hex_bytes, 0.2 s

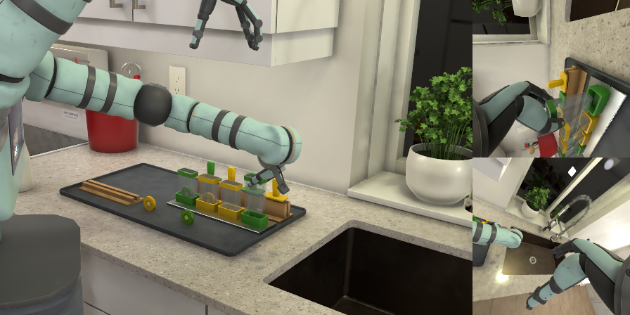R -17 100 962, 0 100 0, 97 0 26, 81, tips 13 -10 103, 18 89 104, 3 90 105. L 59 447 1268, -57 70 44, -60 0 -80, 21, tips 12 -21 104, 18 -55 105, 4 -56 106. Base. Camera 563, 1 29 96, 100 -2 0

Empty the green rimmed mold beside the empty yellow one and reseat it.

800800800800800800000800800800800800800800800800800800800800800800EAE800800800800800800800800800800800800
